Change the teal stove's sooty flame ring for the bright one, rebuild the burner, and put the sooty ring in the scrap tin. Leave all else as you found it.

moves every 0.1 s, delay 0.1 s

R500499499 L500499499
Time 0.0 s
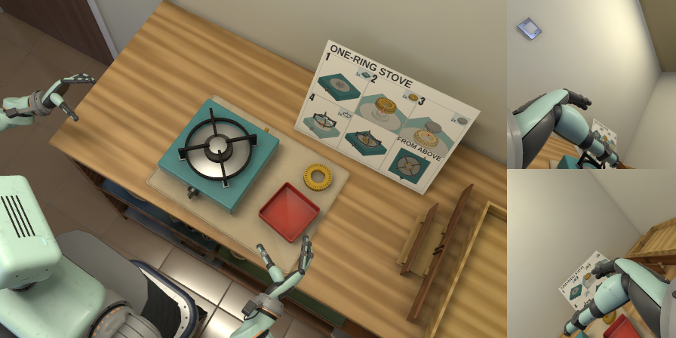C568 R519760310482500598598502518080t513490603i518589604m503590605e476816222 L396770402588488455462539416081t513510603i518411604m503411605e287783367

B499498503
L499498499 B498494510
B497488520
R501499497 B495481530
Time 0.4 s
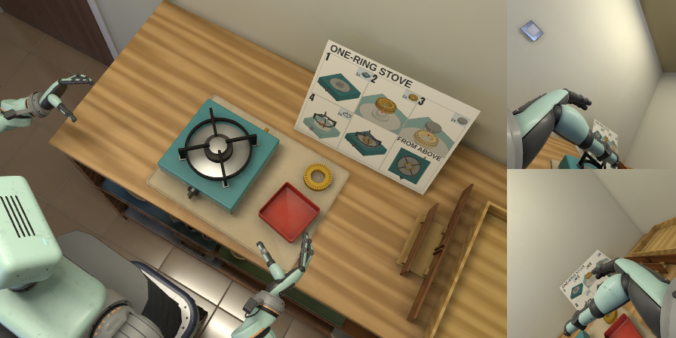C568 R519760313479500598598501521080t513490603i518589604m503590605e479816223 L393770401590488458465539415081t513510603i518411604m503411605e286783361

B493474540
B492469549
B491465556
B490461562
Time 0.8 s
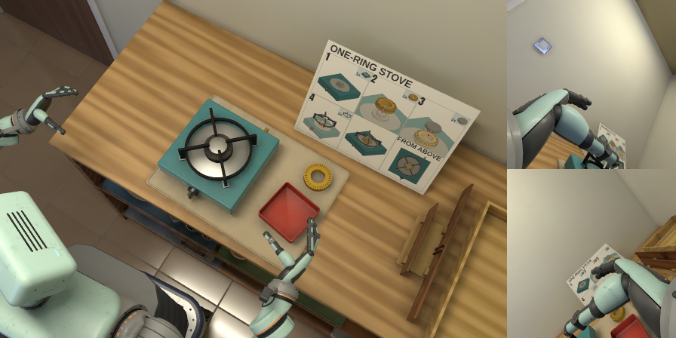C568 R523760320467500594594502533080t513490603i518589604m503590605e491816226 L387770392594488469476539411081t513510603i518411604m503411605e285783343

B489457569
B489454573
B488452576
B488451577
